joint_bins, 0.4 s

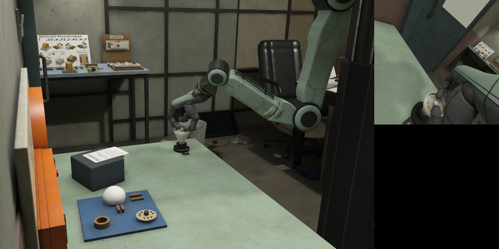R joints 8 3 120 -28 -93 38, 534 -151 75, 3 -3 -100, 57 -82 4, 7, tips 22 37 128, 24 74 131, 8 52 82, -13 49 74. Torso joints 639. Base. Camera 863 1085 490, -26 -92 -29, -96 26 2

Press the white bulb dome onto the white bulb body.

128 135 138 127 113 120 14 128 129 128 128 128 128 128 128 132 128 128 131 128 128 128 128
